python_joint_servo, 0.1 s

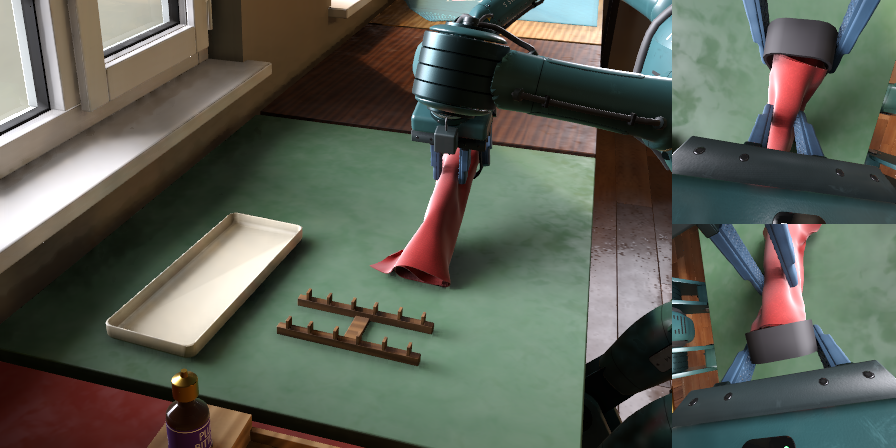R joints 111 47 -126 109 -48 50 128, 396 -119 880, -18 52 -84, 98 4 -18, 70. L joints 101 20 -106 105 100 -56 -10, 400 -41 888, 0 -34 -94, -100 2 0, 29. Torso joints 329. Base. Camera 222 1093 1380, 27 -85 -46, -95 -32 2
right.servo_j([1.930, 0.822, -2.197, 1.904, -0.842, 0.878, 2.238])
right.gripper.move(0.070)
left.servo_j([1.760, 0.344, -1.849, 1.829, 1.747, -0.982, -0.167])
left.gripper.move(0.029)
torso.move(0.329)
base.move(0.000, 0.000, 0.000)

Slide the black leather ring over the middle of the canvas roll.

right.servo_j([1.982, 0.727, -2.224, 1.890, -0.881, 0.930, 2.373])
right.gripper.move(0.064)
left.servo_j([1.762, 0.343, -1.850, 1.829, 1.747, -0.983, -0.165])
left.gripper.move(0.023)
